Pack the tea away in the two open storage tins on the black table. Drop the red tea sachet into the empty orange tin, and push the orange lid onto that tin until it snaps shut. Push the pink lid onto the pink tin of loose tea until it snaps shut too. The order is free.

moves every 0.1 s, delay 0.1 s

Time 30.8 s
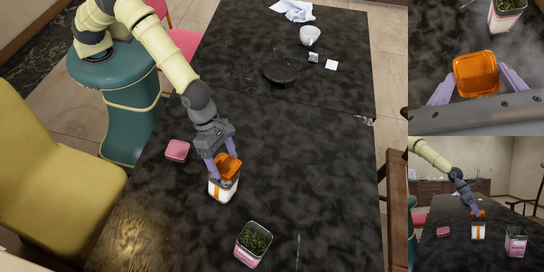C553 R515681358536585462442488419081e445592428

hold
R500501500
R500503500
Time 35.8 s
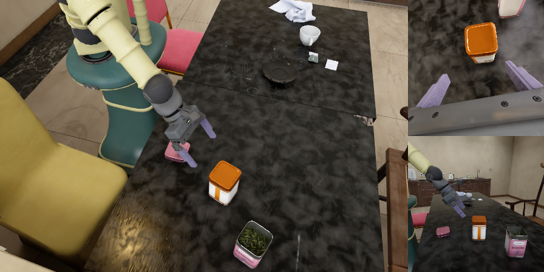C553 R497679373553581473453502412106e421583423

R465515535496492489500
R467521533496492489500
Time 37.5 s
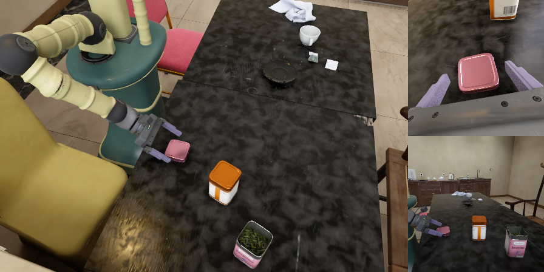C553 R474712396579557478473500404106e384615398

hold
hold
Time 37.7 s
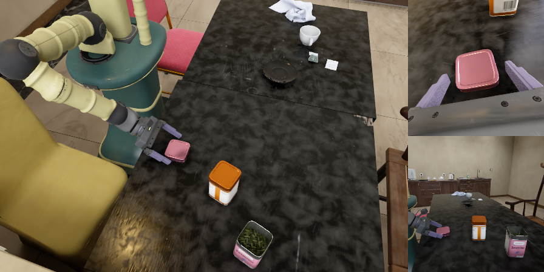C553 R474714396579556477473500404106e384617397

hold
R500500500500500499460
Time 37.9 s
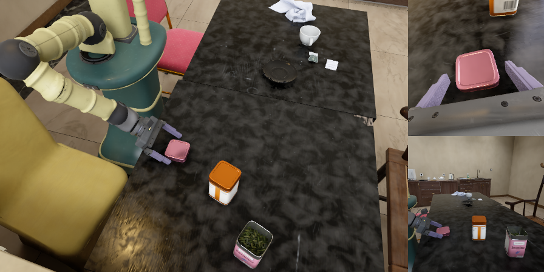C553 R474714396579557477473500404106e384617397

hold
hold
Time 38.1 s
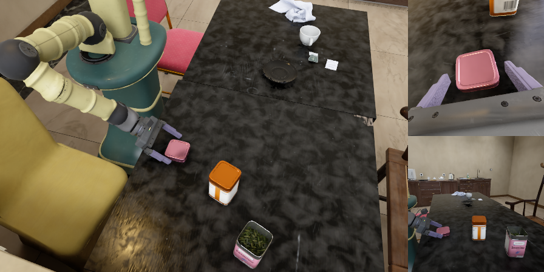C553 R474714396580556477473500404093e384617396

hold
R500498500
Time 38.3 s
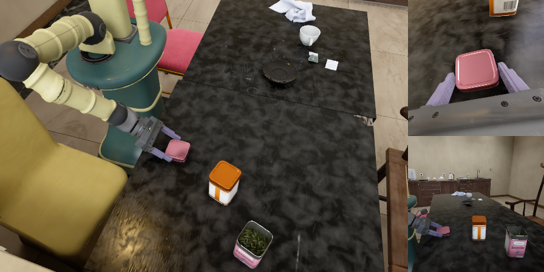C553 R474714396580556477473500404080e383618396

R501489498
R503478496500501500500
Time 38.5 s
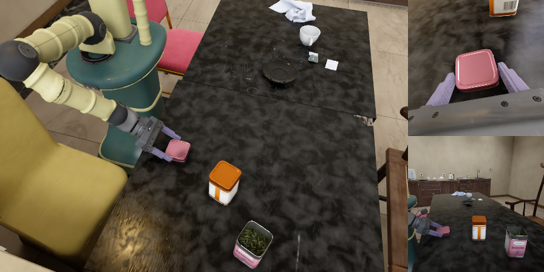C553 R474714396580556477473500404080e383617397

R506466491501503499500
R509457485501504499500
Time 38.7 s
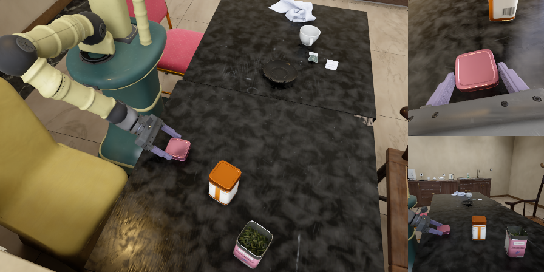C553 R475709395580556477472500404080e383613398

R513455478500504498500
R517458473500505497500
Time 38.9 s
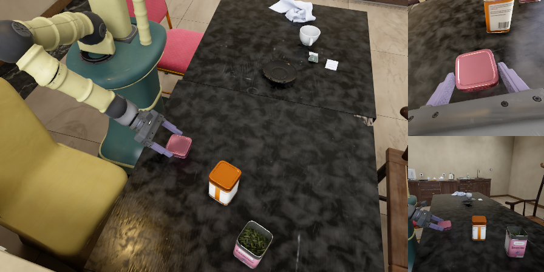C553 R477700392579555475469501405080e383605403

R520462468501505497500
R523465465501505498500
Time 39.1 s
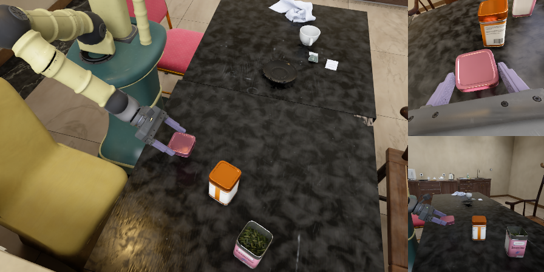C553 R480691386580554472466502406080e383599406

R524470462501505498500
R525475460500505497500
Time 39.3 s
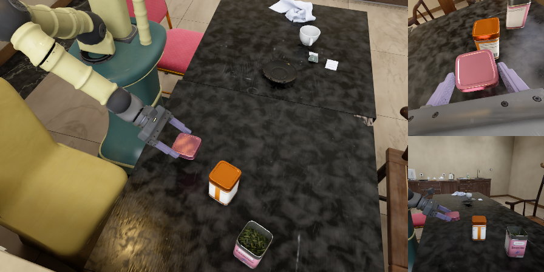C553 R485683378579553470463503407080e385596408

R526479459500506497500
R527482458501506498500
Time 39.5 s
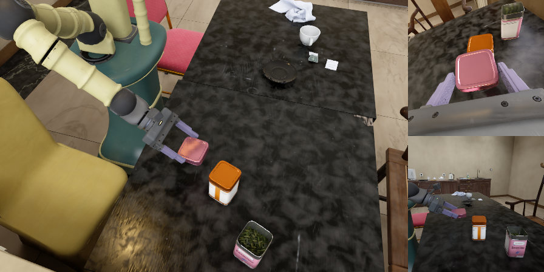C553 R491677370579552467459505409080e388596408

R528485457501505498500
R528489456500505498500
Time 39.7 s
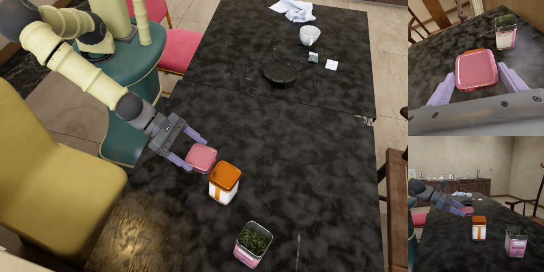C553 R497673360578551464455506411080e393597406

R528492455500506498500
R529495455500506498500
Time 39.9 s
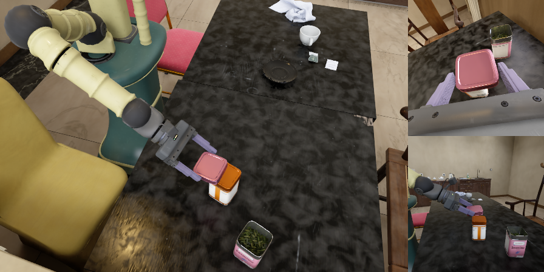C553 R503671351578550462452507412080e398601404

R528498455500506497500
R528501455501505497500
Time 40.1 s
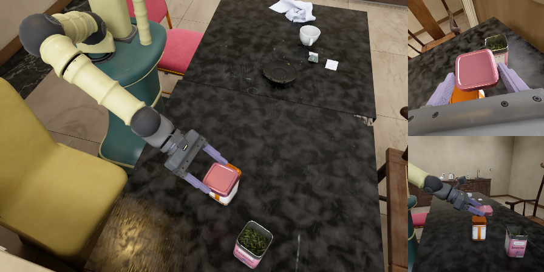C553 R510669341577549459449508414080e405605402

R527506457500505498500
R526510459500505498500
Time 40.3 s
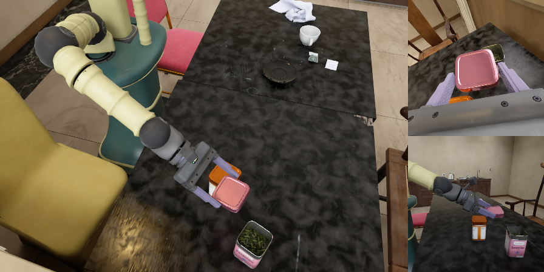C553 R516669331577547456446511417080e412613399

R523513463500505498500
R520518468500504499500
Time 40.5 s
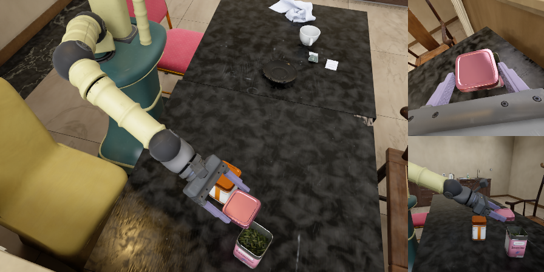C553 R522671322576546454443512419080e420621398

R514519478
R508518487
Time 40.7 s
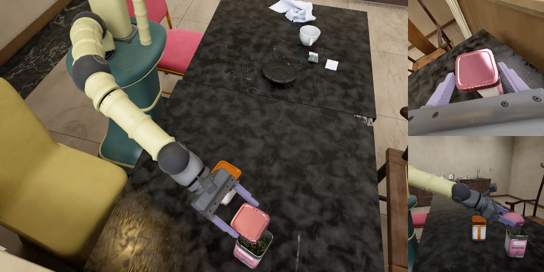C553 R526674315575546452441513420080e428631397

R503511494499501500500
hold
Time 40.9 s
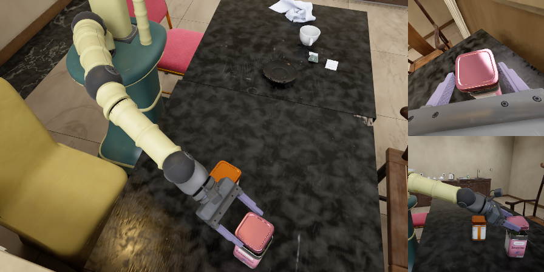C553 R528678311575546452441513421080e433639397

R500501500
hold
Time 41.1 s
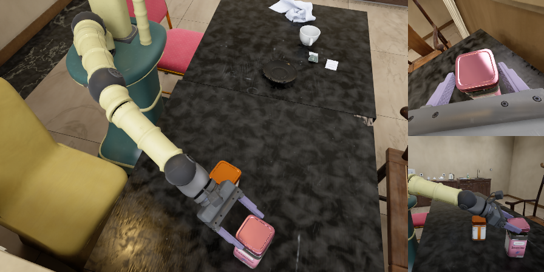C553 R529679311574545451440512421080e433640398

hold
R500501500
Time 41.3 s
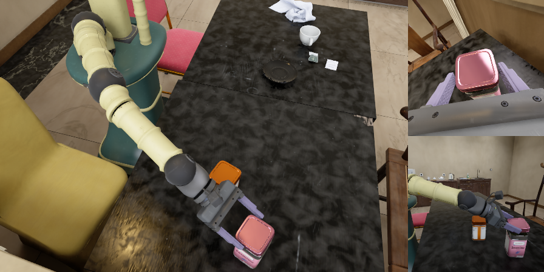C553 R529680311574545451440512421080e434640398

R500503500
R500505500
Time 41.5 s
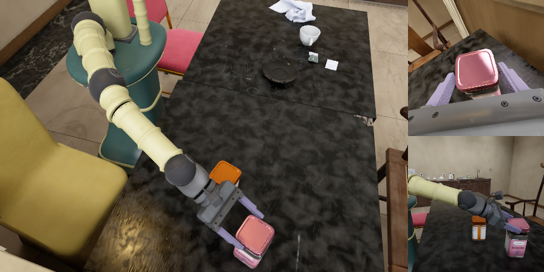C553 R529680311574545451440512421080e434640398

R500505500
R500505500
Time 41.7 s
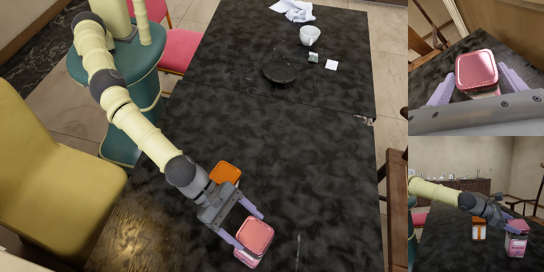C553 R529681311574546451440512421080e434641398

R500505500
R500505501
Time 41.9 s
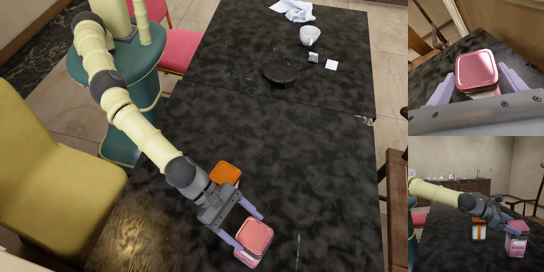C553 R529682311574545451440512421080e434642397

R500505501
R501504500
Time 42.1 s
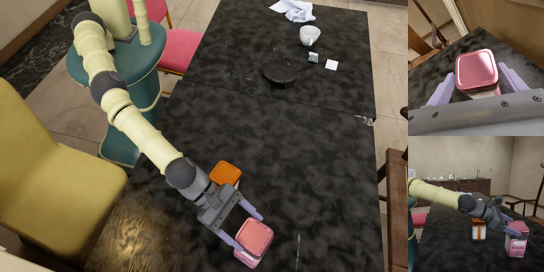C553 R529683311574545451440512421080e434643397

R503502500
R504500501
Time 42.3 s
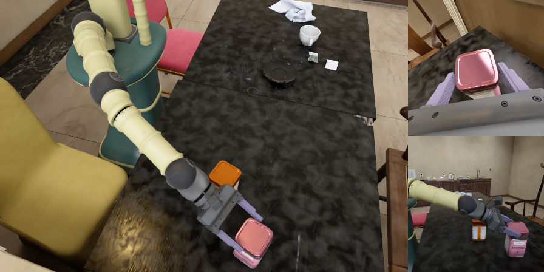C553 R529685311574545451440512421080e434643397

R504500501
R503501501500499503500
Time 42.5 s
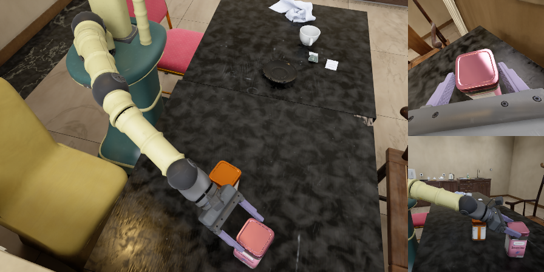C553 R530685311574545451440512421080e435644398

R502503501499499508500
R501504501499500510500
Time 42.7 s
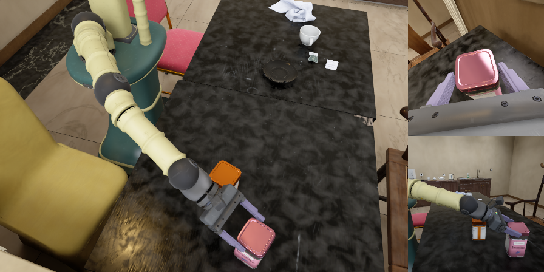C553 R530685311574547451440511420080e437645398

R501503500499500510500
R501504500499500507500
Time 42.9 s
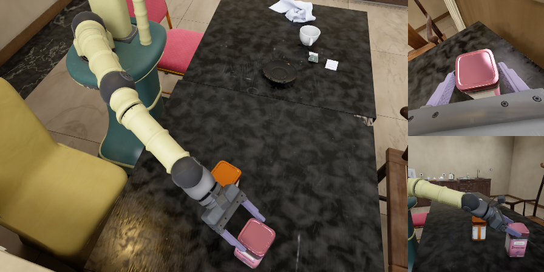C553 R531686311570552451440506420080e440645400

R501505500499501504500
R500504500
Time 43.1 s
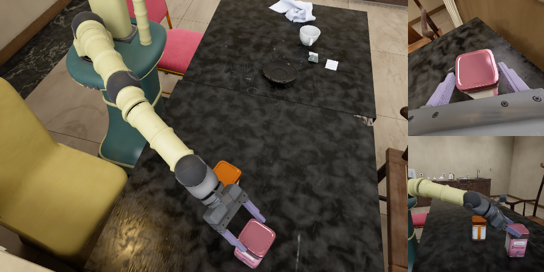C553 R531687311567555451440502420080e443646402

R500501500500500501500
hold
